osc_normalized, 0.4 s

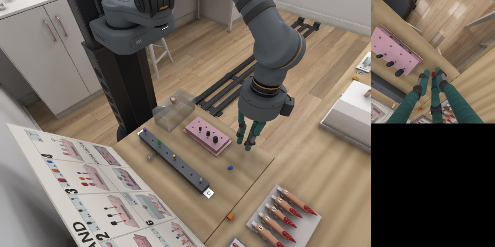R 668 -49 48, 1 -7 -100, 9 99 -7, 20. Base. Camera 805 -410 577, -46 42 -78, 71 70 -4

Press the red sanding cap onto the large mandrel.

[-0.072, -0.058, 0.070, -0.383, 0.066, 0.287, 0.82, 0.000, 0.000, 0.000]
